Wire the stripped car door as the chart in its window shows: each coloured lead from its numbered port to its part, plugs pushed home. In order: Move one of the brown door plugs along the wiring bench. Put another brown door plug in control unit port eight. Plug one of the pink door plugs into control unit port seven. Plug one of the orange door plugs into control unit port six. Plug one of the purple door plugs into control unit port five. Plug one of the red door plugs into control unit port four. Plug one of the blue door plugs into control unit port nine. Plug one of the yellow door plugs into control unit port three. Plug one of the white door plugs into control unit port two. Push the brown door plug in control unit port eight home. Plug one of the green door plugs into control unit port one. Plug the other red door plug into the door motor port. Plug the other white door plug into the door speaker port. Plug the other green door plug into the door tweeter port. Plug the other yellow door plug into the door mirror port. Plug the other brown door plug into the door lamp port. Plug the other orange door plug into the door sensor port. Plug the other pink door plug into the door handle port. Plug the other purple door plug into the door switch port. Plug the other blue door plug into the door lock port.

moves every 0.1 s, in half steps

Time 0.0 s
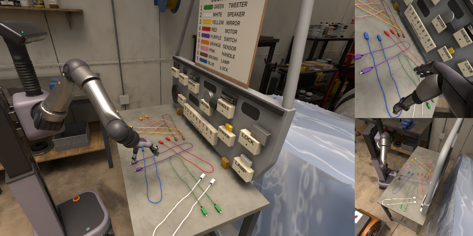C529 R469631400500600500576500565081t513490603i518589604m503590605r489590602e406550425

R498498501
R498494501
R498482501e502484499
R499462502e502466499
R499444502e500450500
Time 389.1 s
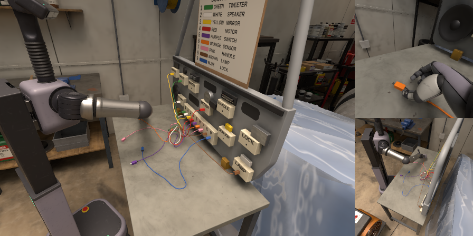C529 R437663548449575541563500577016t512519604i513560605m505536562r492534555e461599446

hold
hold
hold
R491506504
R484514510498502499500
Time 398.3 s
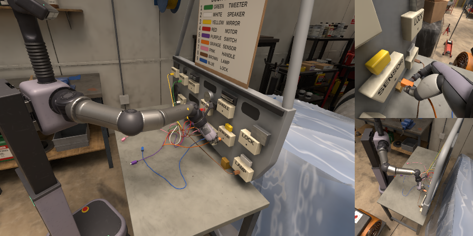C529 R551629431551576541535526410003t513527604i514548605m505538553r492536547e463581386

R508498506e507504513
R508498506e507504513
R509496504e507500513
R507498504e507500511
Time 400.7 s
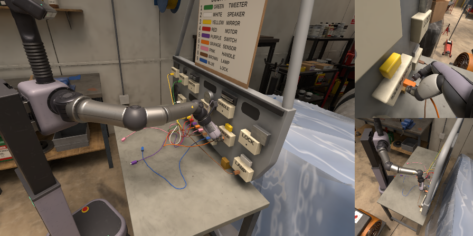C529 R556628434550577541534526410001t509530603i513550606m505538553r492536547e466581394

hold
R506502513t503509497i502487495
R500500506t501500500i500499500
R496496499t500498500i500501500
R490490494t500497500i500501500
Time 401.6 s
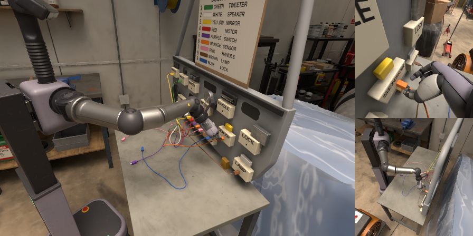C529 R550622431550576541535526410014t511522604i513560605m505537556r492535549e463581386

R439458473t502497501i500501500m500500505r500499505
R451468478i500499500m500500505r500499504
R465480486m500500504r500499503
Rr500499502
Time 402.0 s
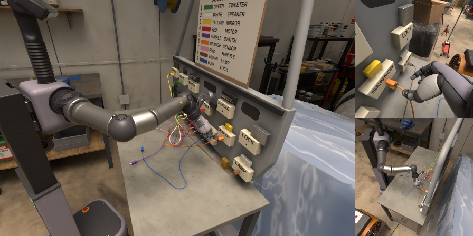C529 R542617427550576542535526410017t512519605i513560605m505537561r492534554e459582378

Rm500500502
Rr500500501
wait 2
Rt501499500i500501500
Rt500493501i499508501
Rt500482501i499518501
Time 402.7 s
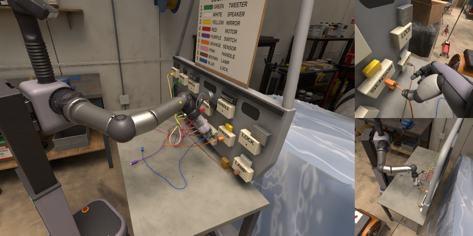C529 R542617427549576541535526410019t512518605i512563606m505536562r492534555e458582377

Rt500475499i500524499
Rt501477497i501520497
hold
hold
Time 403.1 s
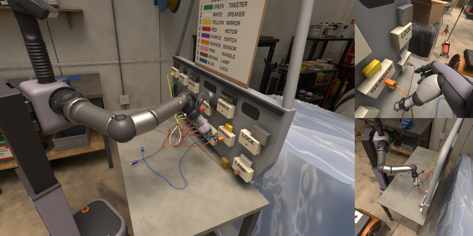C529 R542617427549576541535526410057t513492603i513586605m505537562r492534555e458582377

Rt500498500
Ri500503499
hold
R496498501498500501500t500507501i500495500
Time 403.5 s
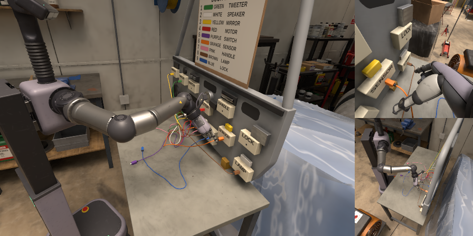C529 R542617427549576541535526410060t513489603i513587604m505537562r492534555e458582377

R486502508497496503500t500511498i500488494
R473506513494492508500t500512494i500488491
R449512526491486515500t500512488i500491487
R429518535487480520500t500511489i500492490
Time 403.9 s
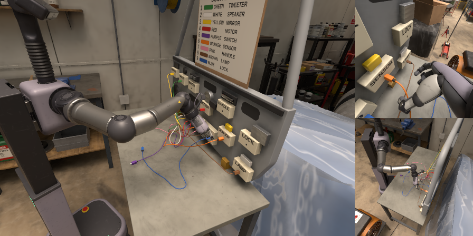C529 R538618429545579541537525411038t513504598i513572597m505537562r492534555e458582377

R414522541483476523500t501512492i501490495
R408524545480474526500t501511497i501490498
R406524545480474526500t501507499i501495500
R407524547480474526500i500496500
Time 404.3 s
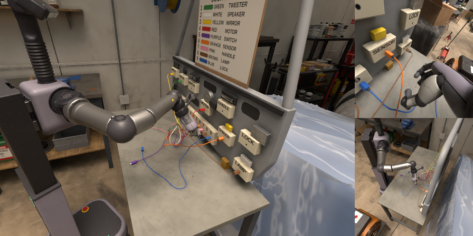C529 R523622436528588537546522414019t514517591i514561592m505537562r492534555e458582377

R405526548479474524500t500500499i500498500
R405526548478474525500
R405526548475474523500t500501500
R405526548475474523500t500501500i501497499
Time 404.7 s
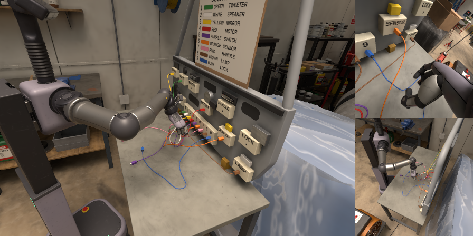C529 R507627443510595529556518419018t514518590i514559592m505537562r492534555e460581380

R406526550475474523500t500505499i501494498m500500498r500500498
R404526550475476523500t500501500i500501500m499500500r500500501e525498549
R400528551475476521500i499502501m500500501r500500501e527498561
R396530554473474522500i499503501m500500501r500500501e527500571
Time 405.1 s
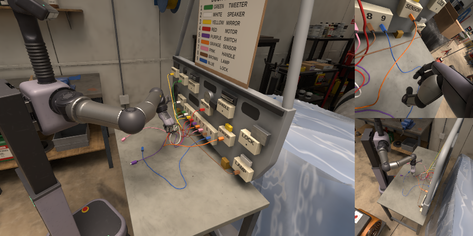C529 R491632451495599515565515425014t514520590i514558591m505536562r492534556e464581388

R391532556471472522500
R389532558469472523500e525488601
R391532556468474521500e519476613
R394530555470476518500e511460621
